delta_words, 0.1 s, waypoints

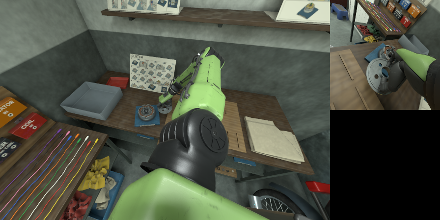R -3 645 526, 1 100 0, -97 0 -26, 20, tips 17 22 107, 17 70 108, 6 44 63, -10 42 56. Base. Head -66 52. Camera 733, 0 79 61, 100 0 0

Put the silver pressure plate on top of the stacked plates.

R left 53 up 15 near 5 cw 4 close 14t500506498i501493498m500500500r500499500 E502500
